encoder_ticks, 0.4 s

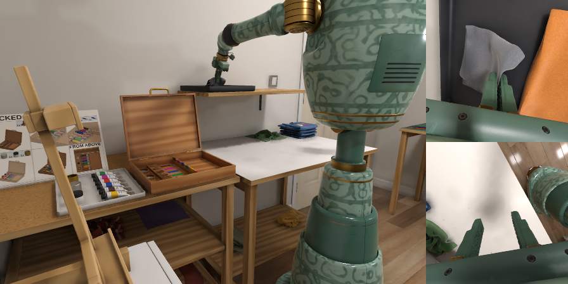R joints 72 58 -89 121 96 -95 4, 381 -248 297, 11 0 -99, -99 1 -11, 46. L joints 84 34 -79 48 91 -85 -30, 668 383 401, 39 14 -91, -86 -31 -41, 3. Torso joints 533. Base. Camera -850 715 397, 95 -19 -23, -20 -98 0
2862,2706,1039,3420,3144,963,2091,46,3006,2437,1152,2599,3088,1080,1709,3,533,0,0,2048

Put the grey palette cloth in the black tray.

2862,2706,1039,3421,3144,963,2091,46,2982,2477,1141,2689,3057,1099,1761,0,534,0,0,2048
